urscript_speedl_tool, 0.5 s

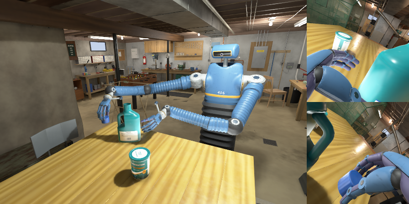R -368 460 1079, -5 95 -31, -15 -31 -94, 61, tips 14 6 144, 23 82 143, 6 83 143, -10 76 137. L -91 499 1038, -92 37 -13, -12 5 99, 116, tips 15 27 139, 23 -111 142, 6 -111 142, -10 -111 138. Camera 1589, -1 30 95, 100 3 0

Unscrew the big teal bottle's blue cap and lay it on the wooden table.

speedl(in_tool([-0.048, -0.061, 0.177, 0.00, -0.11, 0.32]), a=5) # right
rq_move(155) # right
set_thumb([0.000, 0.000, 0.000]) # right
set_index([0.000, 0.000, 0.000]) # right
set_middle([0.000, 0.000, 0.000]) # right
set_ring([0.000, 0.000, 0.000]) # right
speedl(in_tool([0.013, -0.020, -0.141, 0.00, 0.00, 0.00]), a=5) # left
rq_move(0) # left
set_thumb([0.000, 0.000, 0.000]) # left
set_index([0.000, 0.000, 0.000]) # left
set_middle([0.000, 0.000, 0.000]) # left
set_ring([0.000, 0.000, 0.000]) # left
